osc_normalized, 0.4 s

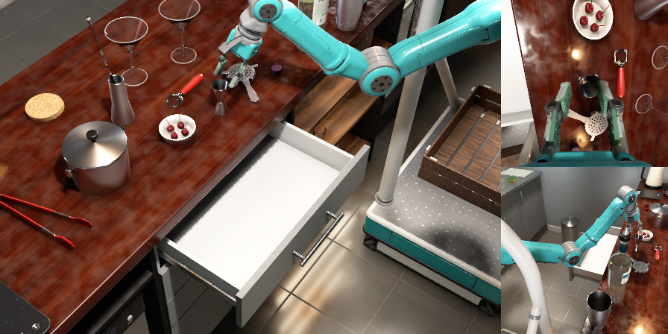R 875 -553 1092, 28 -29 -92, -1 -95 30, 38. Camera 1880 252 2187, -54 -39 -75, -59 81 0

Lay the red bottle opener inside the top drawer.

[-0.181, -0.555, 0.006, 0.055, 0.003, 0.004, 0.15]
